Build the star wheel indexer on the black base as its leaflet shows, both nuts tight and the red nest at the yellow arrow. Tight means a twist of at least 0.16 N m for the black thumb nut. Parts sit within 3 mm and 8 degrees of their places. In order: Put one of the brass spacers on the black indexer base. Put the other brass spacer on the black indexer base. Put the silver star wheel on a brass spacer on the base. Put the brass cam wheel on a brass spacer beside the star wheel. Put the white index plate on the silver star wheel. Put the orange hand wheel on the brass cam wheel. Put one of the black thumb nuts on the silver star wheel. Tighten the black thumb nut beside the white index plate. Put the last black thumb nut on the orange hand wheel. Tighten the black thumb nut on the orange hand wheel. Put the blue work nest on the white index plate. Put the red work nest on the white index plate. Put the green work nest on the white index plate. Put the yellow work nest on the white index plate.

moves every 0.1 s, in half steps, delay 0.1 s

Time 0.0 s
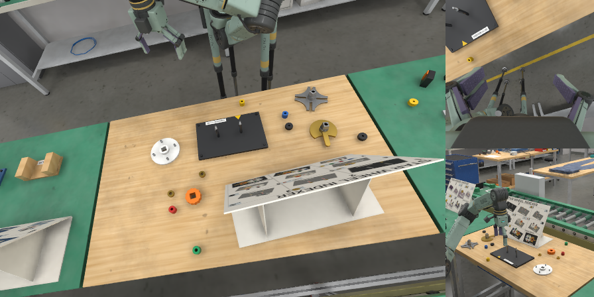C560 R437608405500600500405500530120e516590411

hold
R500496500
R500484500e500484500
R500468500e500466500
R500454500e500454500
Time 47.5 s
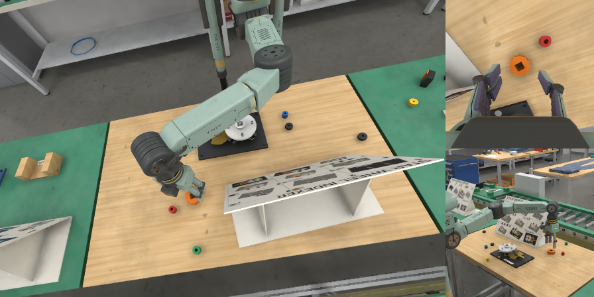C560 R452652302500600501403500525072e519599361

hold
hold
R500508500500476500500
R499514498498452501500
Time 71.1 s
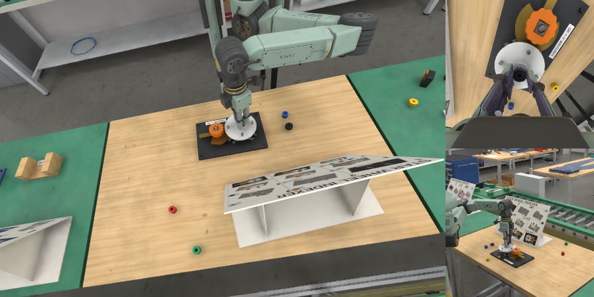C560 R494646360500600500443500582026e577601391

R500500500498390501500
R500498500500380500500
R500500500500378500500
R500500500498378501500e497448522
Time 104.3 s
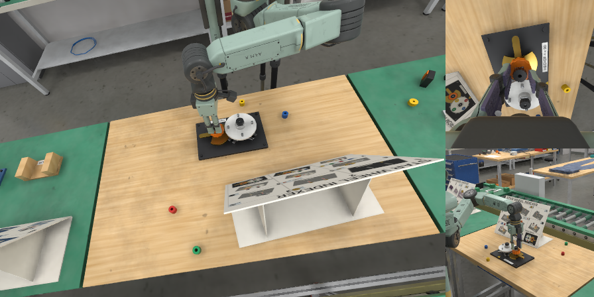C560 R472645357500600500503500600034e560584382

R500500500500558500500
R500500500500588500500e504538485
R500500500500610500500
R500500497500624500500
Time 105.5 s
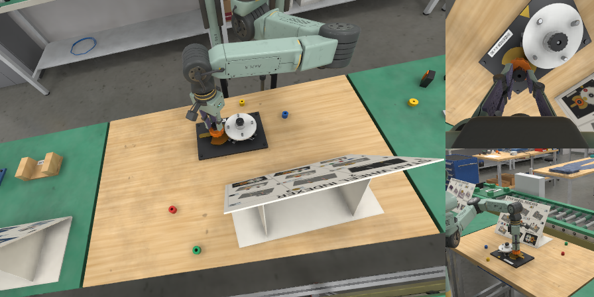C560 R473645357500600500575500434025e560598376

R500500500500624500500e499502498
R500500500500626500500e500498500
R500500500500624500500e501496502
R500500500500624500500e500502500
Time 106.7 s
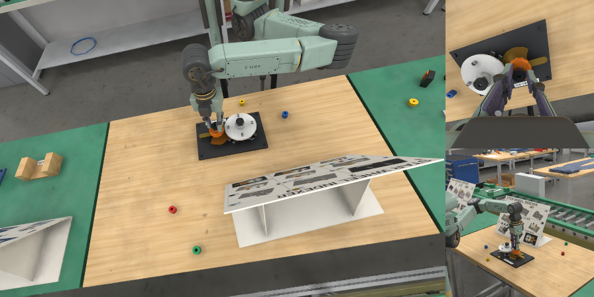C560 R472646357500600500403500526025e559599376

R502502499500622500500e501496502
R502502499500602500500
R502502499500576500500
R502500499500544500500
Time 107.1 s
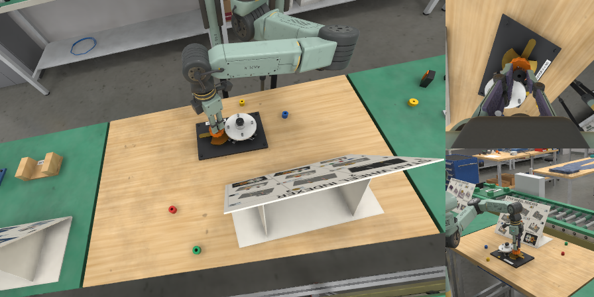C560 R472646357500600500451500587025e559600376

hold
R500500497500502500500
hold
hold
R500500497500472500510
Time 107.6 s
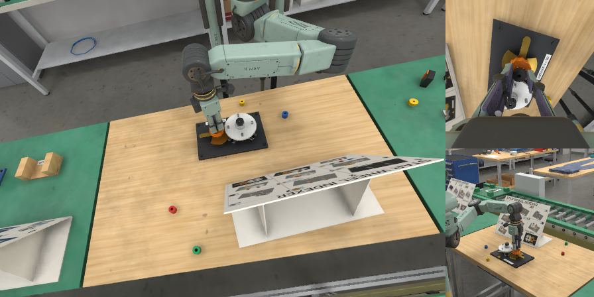C560 R472646357500600500463500593025e559602375

R500500497500442500508
R502500499500408500500
R500500500500388500500
R498500501500378500500
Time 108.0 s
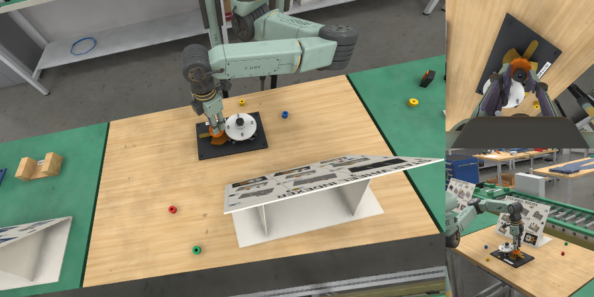C560 R473646357500600500431500573034e559598376

R500500500500378500500
R500500500500378500500e501450519
R500500500500378500500e499458516
R500500500500378500500e499486506
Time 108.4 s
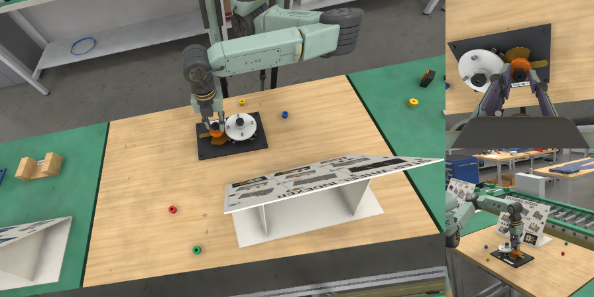C560 R472646357500600500400500492034e560589380

R502500499500376500500e502498503
R502500499500376500500e500502500
R500498500500376500500e500508497
R500500500500378500500e499504498
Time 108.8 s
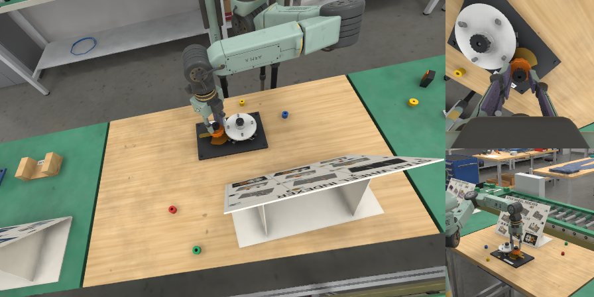C560 R473646357500600500444500417034e560587381

R500500500500378500500e499504498
R500500500500376500500e501498502
R500500500500378500500e499504498
R502500499502376499500e498496501
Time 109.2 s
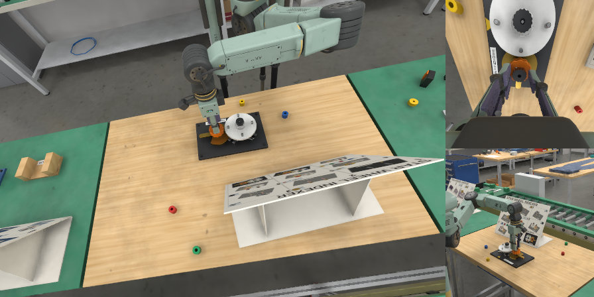C560 R472646357500600500518500402034e560588380

R500500500502376499500e499500498
R500500500499376498500e498496501
R500500500499378498500e500502500
R501500502500376500500e501498502
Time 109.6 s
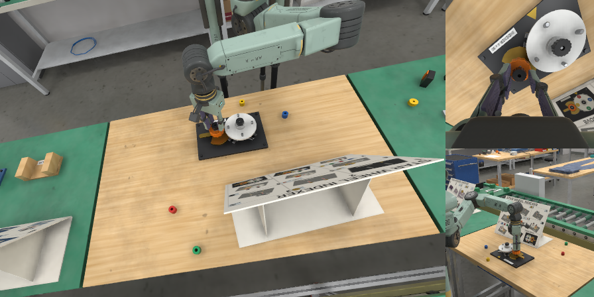C560 R472646357500600500593500463034e560587380

R500500500500374500500e502502499
R500500500500376500500e500500500
R500500500502378499500e499502498
R500500500502376499500e498496501
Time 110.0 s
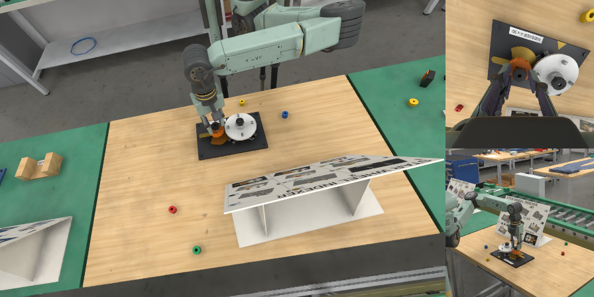C560 R473646357500600500588500548034e560588380

R498500501500382500500
R498500501500400500500e497468512
R501500502500424500500
R500500500500456500500
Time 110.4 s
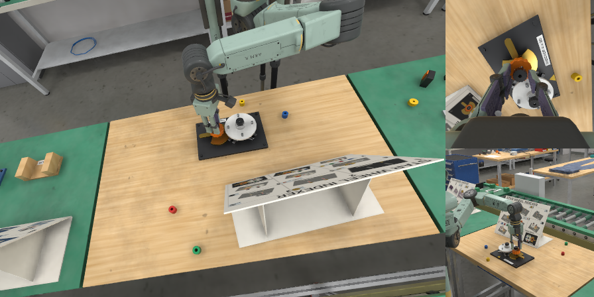C560 R472646357500600500523500597034e559584382

R500500500
hold
hold
R500500500500528500487
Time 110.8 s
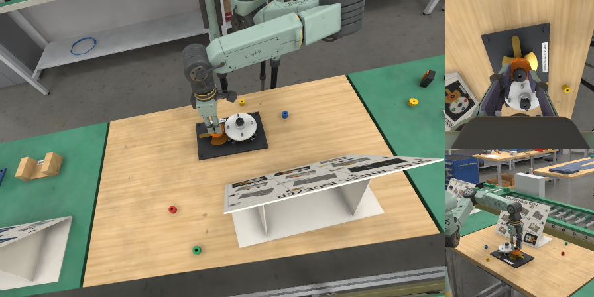C560 R472646357500600500503500600034e559581383

R500500500500558500500
R500500500500588500500e504538485
R500500500500612500500
R500500497500620500500
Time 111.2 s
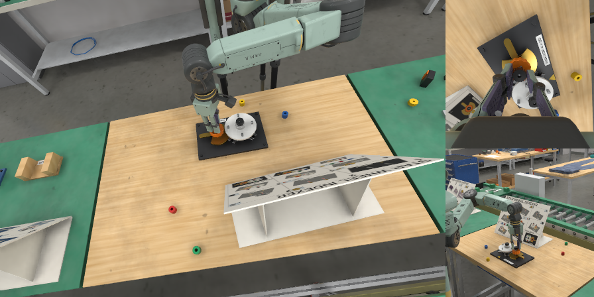C560 R473646357500600501531500595027e560586381

R500500497500624500500e501550482
R500500497498624501500
R500500497500624503500
R500500497501624502500e498526491
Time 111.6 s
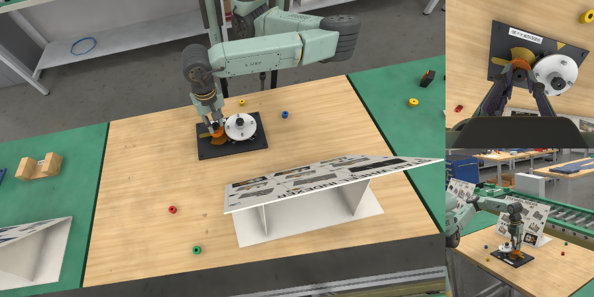C560 R473646357500600500596500528025e560596378

R499500498500626500500e500506497
R499500498498624501500
R499500498500626503500e501500502
R499500498501622502500
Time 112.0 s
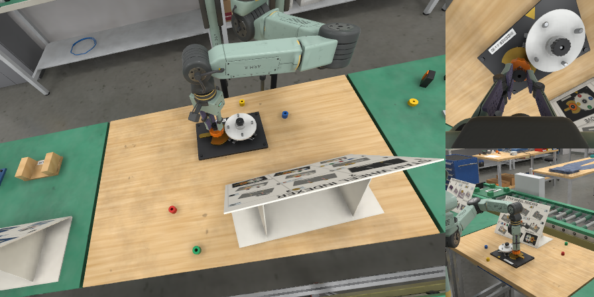C560 R473646357500600500581500442025e559599376

R500500500500622500500e501494502
R500500500501622502500e502492503
R500500500501626502500
R500500500500624500500e500500500
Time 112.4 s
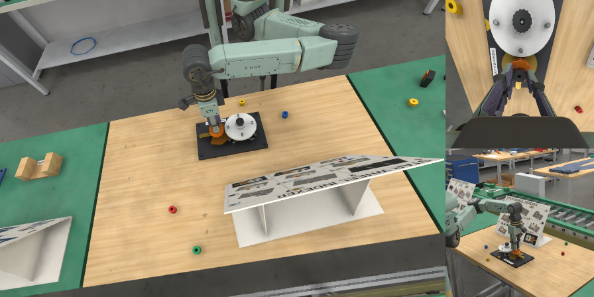C560 R473646357500600500506500400025e560599376

R500500500500626500500e499502498
R500500500500622500500e502492503
R500500500501622502500e501498502
R500500500501624502500e502508499
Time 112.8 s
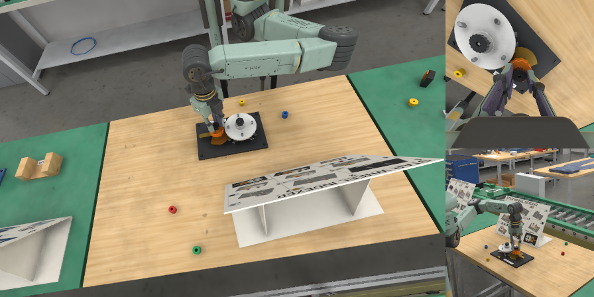C560 R472646357500600500434500425025e559599376

R500500500500626500500e503500500
R500500500498624501500
R502500499498626501500e504490505
R502500499500624500500e501496502
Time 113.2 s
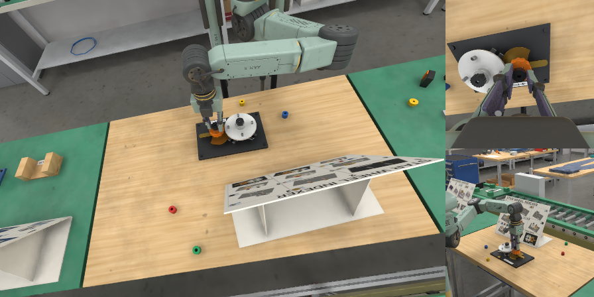C560 R472646357500600500401500516025e559600376

R502500499500622500500
R502500499500600500500
R502500499500578500500
R502500499500544500500
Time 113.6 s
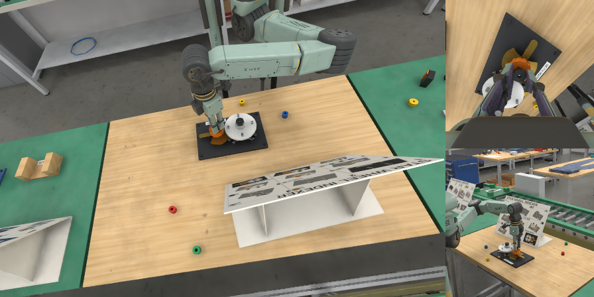C560 R472646357500600500445500584025e559602375

hold
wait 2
R500500500500500500500
hold
hold
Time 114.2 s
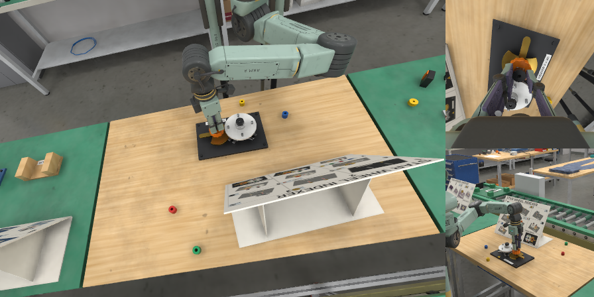C560 R472646357500600500463500593025e559604375

hold
R502500499500472500510
R500500497500440500508
R500500497500408500500
R500500500500390500500
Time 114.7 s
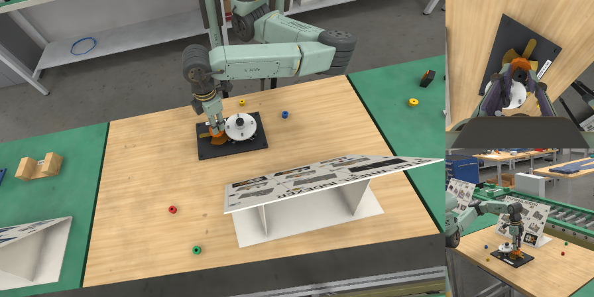C560 R472646357500600500439500579034e559602375

R500500500500378500500
R500500500500374500500
R500500500500378500500
R500500500500378500500
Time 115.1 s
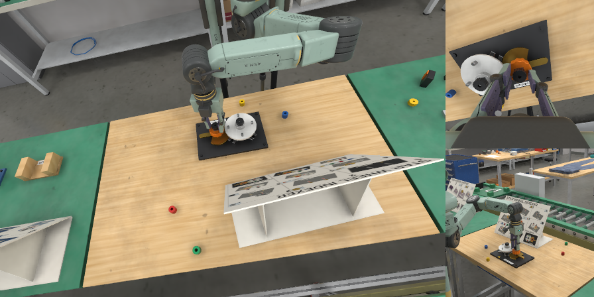C560 R472646357500600500400500503034e560595378

R500498500500378500500
R500500500500374500500e502480509
R500500500500376500500e501492504
R502500499500376500500e502506499
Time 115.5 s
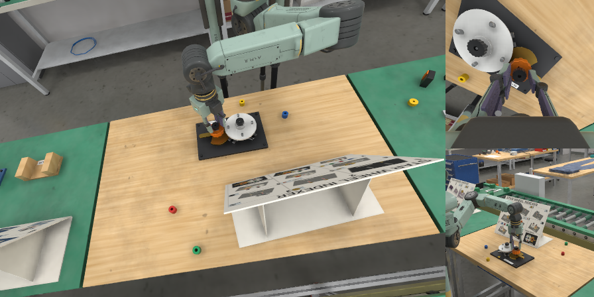C560 R472646357500600500435500424034e560587380

R502498499500376500500e501498502
R500500500500378500500e502504499
R500500500500378500500e500496503
R500500500500376500500e499504498
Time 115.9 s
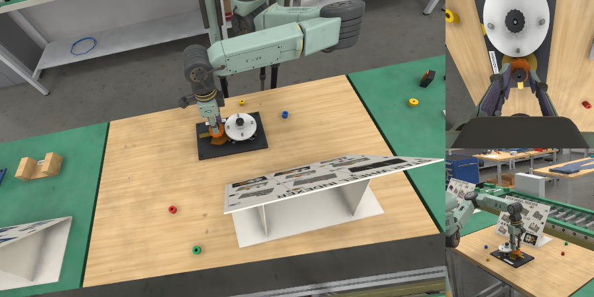C560 R473646357500600501517501402034e560588380

R500500500499376498500e498496501
R500500500500376500500e499504498
R500500500500378500500e501496502
R500500500500374500500e502504499
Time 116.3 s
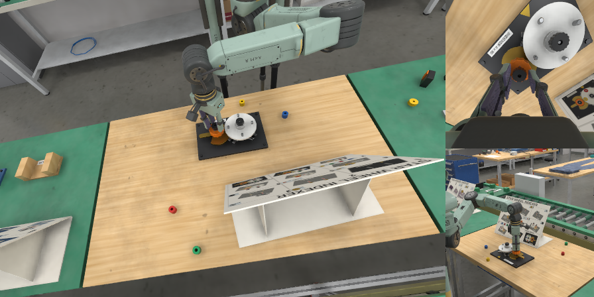C560 R473646357500600500588500452034e560588381

R501500502502374499500e498496501
R500500500502376499500e499504498
R500500500500378500500e498494501
R498500501500378500500e502504499
